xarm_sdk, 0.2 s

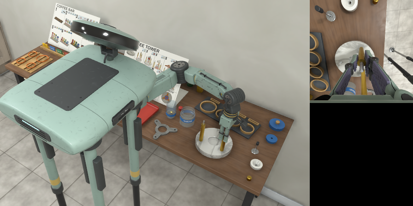R 452 -422 132, -1 0 -100, -100 9 1, 18. Base. Camera -608 -697 1253, 63 40 -66, 55 -83 2
arm.set_servo_cartesian([452.3, -422.1, 131.6, 179.7, -0.1, -95.1])
arm.set_gripper_position(130)
base.move(0.0, 0.0, 0.0)

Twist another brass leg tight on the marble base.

arm.set_servo_cartesian([452.3, -422.1, 131.6, 179.7, -0.1, -70.1])
arm.set_gripper_position(236)
